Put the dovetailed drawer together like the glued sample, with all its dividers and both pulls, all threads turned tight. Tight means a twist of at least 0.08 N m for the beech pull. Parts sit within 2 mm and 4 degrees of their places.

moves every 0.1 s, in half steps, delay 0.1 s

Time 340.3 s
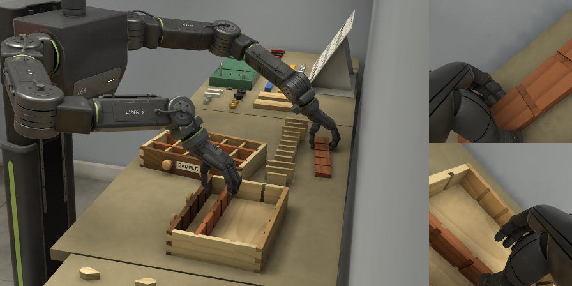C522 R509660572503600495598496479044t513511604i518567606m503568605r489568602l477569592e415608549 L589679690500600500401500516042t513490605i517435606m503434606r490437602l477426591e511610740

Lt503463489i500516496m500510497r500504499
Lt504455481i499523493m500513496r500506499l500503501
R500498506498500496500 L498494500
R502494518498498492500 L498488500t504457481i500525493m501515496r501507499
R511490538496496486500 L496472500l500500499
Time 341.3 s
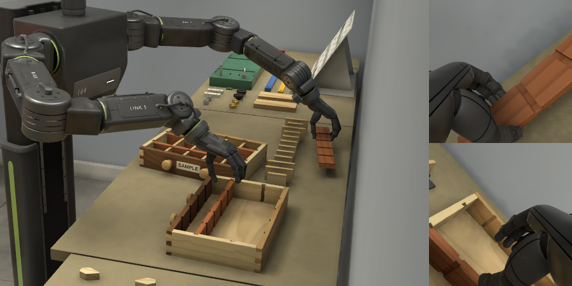C522 R514657585520597490597478485044t513511604i518567606m503568605r489568602l477569592e419611551 L589669689500600499401500516037t515485605i519435605m504435605r490437602l477429593e510606742

R541472627487484452500e561546544 L433432450481494527500l499500500
R541472627487484452500e563548550 L418446438475494533500t502457480l499500500
R541472627485484452500e564550556 L408456432473492537500
R541472627485484452500e566550566 L402460431471492541500
R543472625485484452500e562550570 L404462433471492539500
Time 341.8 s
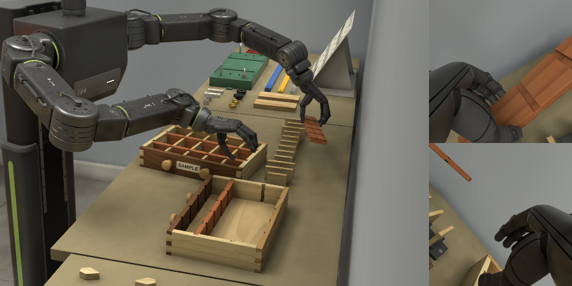C522 R524651610551584484585448499044t513511604i518567606m503568605r489568602l477569592e431620560 L575655679482597486402484512037t515485604i519435605m504435605r490437602l477429592e509601745

R543474625485482452500e562544576 L412466436473492537500
R543474625485482452500e560540582 L427472446479494531500
R543474625485482452500e556536587 L445480459485496522500
R541474621487484454500e552530589 L463486473488498514500t501458481i498526492
R537478613487486456500e546526589 L478492485494498508500
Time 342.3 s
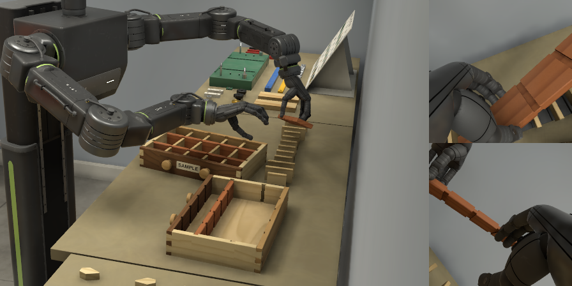C522 R534645636577561484563424515044t513511604i518567606m503568605r489568602l477569592e444628576 L559649667462587469407464512037t515485604i519435605m504435605r490437602l476429592e509600745

R531480595489488462500e538518577
R522484569491490472500
R513490544496492482500 L496498498
hold
R500496508
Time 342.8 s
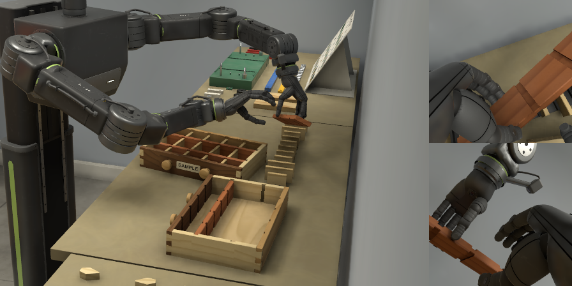C522 R541641654591540487542413525044t513511604i518567606m503568605r489568602l477569592e451632590 L556648665460585466409461512037t514485604i516435605m504435605r490437602l476429592e509600745

hold
hold
hold
R506500496498498502500t500505500i500495500m500495500r500495500l500497500 Lt500458481r501507498
R516504494496494502500
R534508489494490504500t500505500i500495500m500495500r500495500l500497500
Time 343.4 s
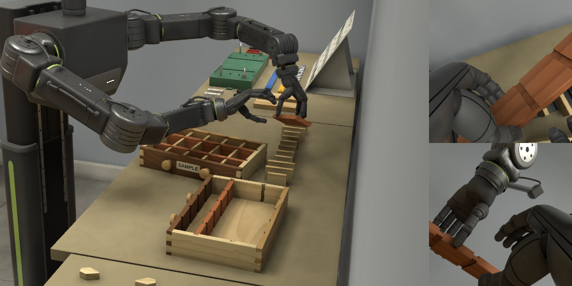C522 R542641656591539488541412526042t513512604i518566606m503567605r489567602l477569592e451632591 L556648665459585466409461512037t514485604i516435605m504435605r490437602l476429592e509600745

R548512487494486506500t500504500i500494500m500495500r500495500l500497500
R556516486494488506500t500504500i500494500m500495500r500495500l500497500
R554518491496492504500t500504500i500494500m500495500r500495500l500497500
R540516495t500504500i500493500m500495500r500495500l500497500e507510528
R526510495t500504500i500493500m500495500r500495500l500496500e501516522
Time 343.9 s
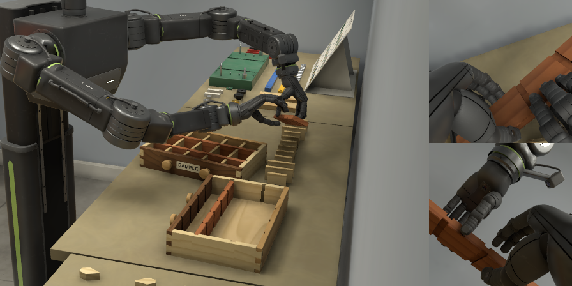C522 R552644654591541493541415533026t513519604i518557606m503559605r489558602l477564592e453630593 L556648665460585466409461512037t513485604i516435605m504435606r490436602l476429592e509600745

Rt500504500i500493500m500495500r500495500
Rt500504500i500493500m500494500r500495500l500496500
Rt500504500i500493500m500494500r500495500l500495500
Rt500504500i500498499m500494500r500495500 Lm500516495r500506499
R498500500t500505500m500494500r500495500l500495500
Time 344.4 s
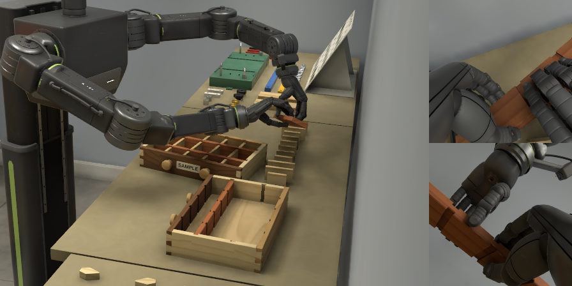C522 R555645653591542493541415533012t513524605i518548606m503550606r489551602l477558592e453632595 L556648665460585466409461512037t513485604i516435605m504435606r490436602l476429592e509600745

Rt499500500m500494500r500495500l500494500
Rt500508498i499493498m501497499r500493500l500492500
Rt502524490i498484494m501494496l500489500 L496496500498500500500
Rt505538478i498478489m501490493r501494498
Rt506542474i499476487m501489493r502492496
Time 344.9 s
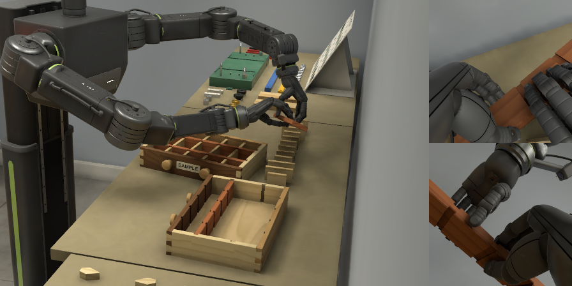C522 R556645653591542493541415533007t513526605i517546605m503546606r489544603l477548592e453632596 L556648665459585466409461512037t513485604i516435605m503435605r489437602l476429592e509600745

Rl501496499 Lt500477494i501514498m501508498r501503500
Rm501489494 L496500498t501500500i500501500m500501500r500501500
Ri498476487 Lt500501500i500499500m500499500r500499500l500499500
Rr501493497 L496500498t500501500i499498500m500498500r500498500l500498500
Lt499501500i500498500m500498500r500498500l500497499
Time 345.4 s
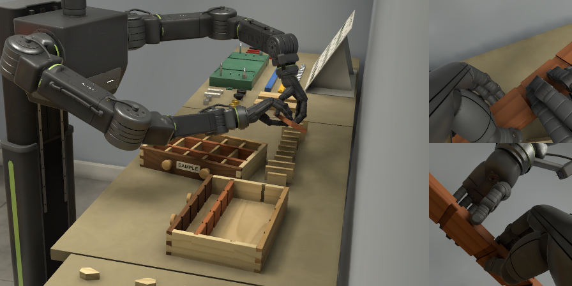C522 R556645653591542493541415533005t514527604i518546605m507545605r490543603l477542592e453632596 L556648665459585466409461512041t513488605i516434606m502434606r489436602l476428592e509600745

Lt500501500i500497500m500497500r500497500l500497499
L498494500t500509499i501492500m500493500r500491500l500493497
L502488504t500510500i501490500m501490500r500489500l500493497
L506476508t500507500i501493500m501493500r500492500
Re496508502 L512464516502502498500t500502500i501499499m501498499r500498500l499494498
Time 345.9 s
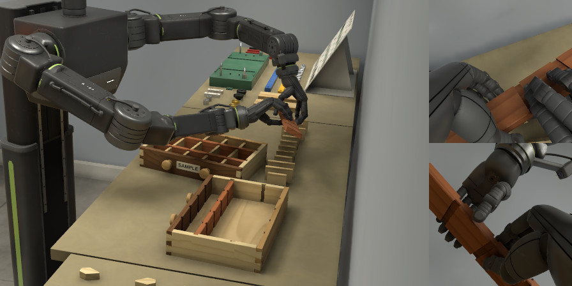C522 R556645653591542493541415533005t516528604i518547606m507545605r490542602l478541592e453632596 L557648665459585466409461512056t513495604i516425606m503427606r489426602l477423591e509600745

R494498492500500502500t502539475i497474486m497488494l500499500e492514496 L513456524502506496500i501503500m500501500l499495498
R489498478502502508500e488514486 L509452530504512490500t500499500l499497499
R483498456504506514500e483504466 L495460534506518486500i500501500m500501500l500501500
R476498433509510524500e480486445 L483474538507526480500l500502501
R470500411511514532500e476474429 L471486541507532476500l500503501
